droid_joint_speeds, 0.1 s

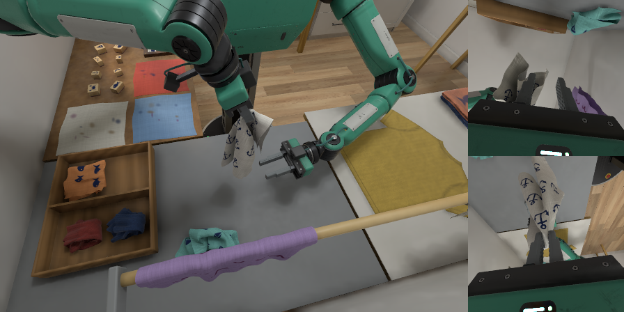R joints 113 54 -99 113 -61 73 -32, 518 -169 366, 1 42 -91, -100 1 0, 10. L joints 53 29 -79 96 -34 19 -90, 558 -103 158, 11 -99 -8, 99 11 -1, 36. Torso joints 652. Base. Camera 826 -283 719, -50 15 -85, 24 97 3

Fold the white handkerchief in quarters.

[0.00, 0.00, 0.00, 0.00, 0.00, 0.00, 0.00, 0.95, 0.09, -0.18, -0.10, -0.07, -0.04, -0.19, 0.09, 0.67, 0.000, 0.000, 0.000, 0.00]
